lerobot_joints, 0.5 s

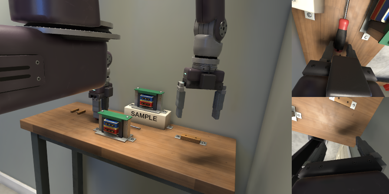R joints 22 29 34 99 -1 19 130, 388 -321 146, -1 0 -100, 48 -88 0, 94. L joints -16 58 27 74 0 21 -71, 472 72 34, 0 0 -100, -100 -5 0, 44. Torso joints 853. Base. Camera -141 -394 323, 88 39 -27, 42 -90 7
{"right_j1.pos": 21.9, "right_j2.pos": 28.9, "right_j3.pos": 33.8, "right_j4.pos": 99.0, "right_j5.pos": -0.5, "right_j6.pos": 18.6, "right_j7.pos": 129.9, "right_grip.pos": 100, "left_j1.pos": -15.8, "left_j2.pos": 58.2, "left_j3.pos": 26.8, "left_j4.pos": 73.9, "left_j5.pos": 0.3, "left_j6.pos": 21.2, "left_j7.pos": -71.4, "left_grip.pos": 47, "t1.pos": 852.7, "forward.pos": 0.0, "left.pos": 0.0, "turn_left.pos": 0.0}

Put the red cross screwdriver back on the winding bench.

{"right_j1.pos": 21.9, "right_j2.pos": 28.9, "right_j3.pos": 33.8, "right_j4.pos": 99.0, "right_j5.pos": -0.6, "right_j6.pos": 18.5, "right_j7.pos": 129.9, "right_grip.pos": 100, "left_j1.pos": -13.8, "left_j2.pos": 38.8, "left_j3.pos": 28.0, "left_j4.pos": 88.5, "left_j5.pos": 0.1, "left_j6.pos": 24.7, "left_j7.pos": -73.3, "left_grip.pos": 90, "t1.pos": 852.6, "forward.pos": -0.2, "left.pos": 0.0, "turn_left.pos": 0.0}
